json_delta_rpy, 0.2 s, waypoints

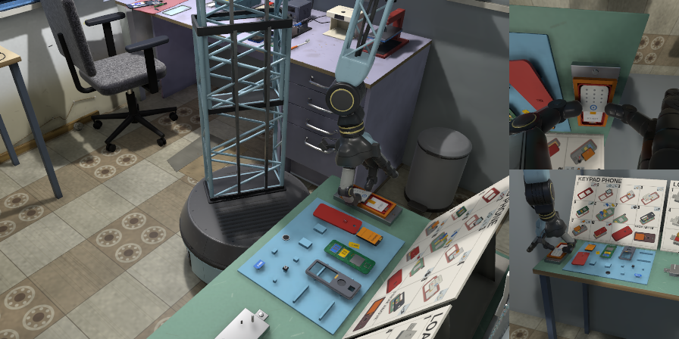R 630 145 28, 26 19 -95, -58 82 0, 35, tips 0 -31 158, 30 120 161, 0 27 160, -30 114 166. Camera 1421 -356 798, -77 20 -61, 26 97 0

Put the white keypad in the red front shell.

{"arm": {"position": {"x": -0.4, "y": -0.9, "z": 0.3}, "rotation": {"roll": -0.1, "pitch": 0.0, "yaw": -0.1}, "grip": 0.21, "thumb": {"thumb_x": 0.0, "thumb_y": 1.1, "thumb_z": -0.3}, "index": {"index_x": 0.0, "index_y": 0.5, "index_z": -0.3}, "middle": {"middle_x": 0.0, "middle_y": -1.5, "middle_z": -0.9}, "ring": {"ring_x": 0.0, "ring_y": 4.2, "ring_z": -3.6}}}
